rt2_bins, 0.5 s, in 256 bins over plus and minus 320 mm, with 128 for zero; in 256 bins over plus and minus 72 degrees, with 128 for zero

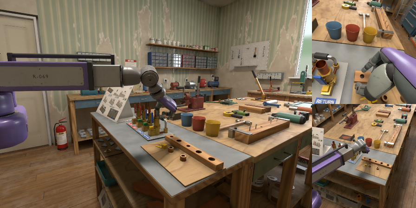R 650 -229 129, 7 42 -91, 88 -46 -14, 12, tips 14 26 122, 16 70 123, 7 36 87, -8 32 78, -18 32 70. Base. Camera 167 -767 323, 62 77 -18, 78 -63 0

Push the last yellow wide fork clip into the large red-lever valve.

0 117 99 102 131 132 184 222 128 128 128 128 128 128 128 128 128 128 128 128 128 128 128 128 128 128
